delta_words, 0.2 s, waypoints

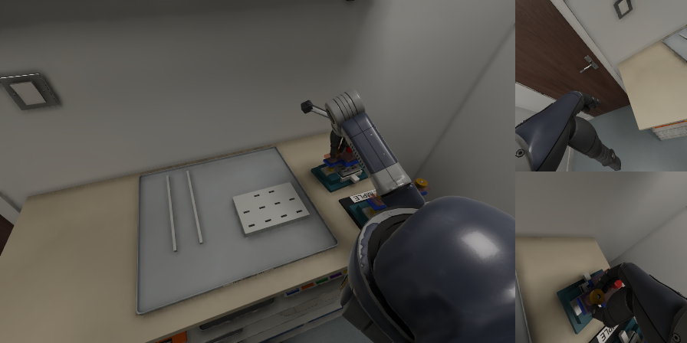R 248 473 580, 1 100 0, 57 0 82, 28, tips 16 26 124, 23 69 125, 6 69 124, -10 41 58, -22 39 53. L -561 255 -61, 0 100 0, 56 0 -83, 96, tips 15 12 123, 21 -106 124, 4 -106 125, -13 -107 122, -28 -104 102. Base. Head -34 44. Camera 602, 0 70 72, 100 0 0

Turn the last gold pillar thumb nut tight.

R left 1 ccw 28 close 1t500500500i500500500m500501500r500500500l500500500 L away 1 B500500500
